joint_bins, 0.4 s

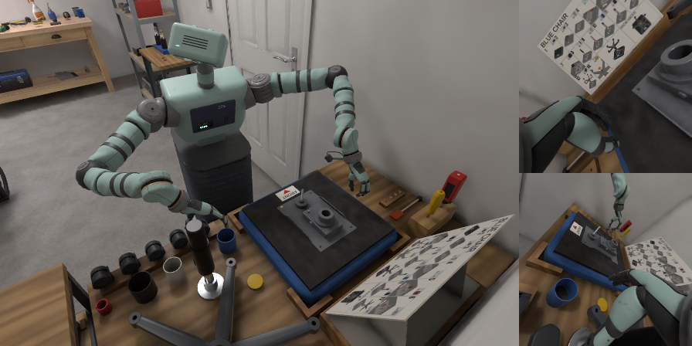R joints 69 65 -38 98 119 -82 -2, 574 -190 193, 0 0 -100, 38 93 0, 81, tips 8 -16 101, 20 101 99, 3 104 102. L joints 104 82 -103 97 78 -50 78, 632 357 138, -1 1 -100, -99 -17 1, 18, tips 13 -24 105, 20 -55 105, 6 -55 105. Torso joints 123. Base. Camera 1144 -261 839, -70 32 -64, 44 90 -3

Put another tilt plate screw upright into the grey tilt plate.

128 128 128 128 128 128 128 255 128 128 128 128 128 128 128 128 128 100 125 127 71 151 178 57 58 128 128 128 128 128 128 128 128 128 128 128 128 128
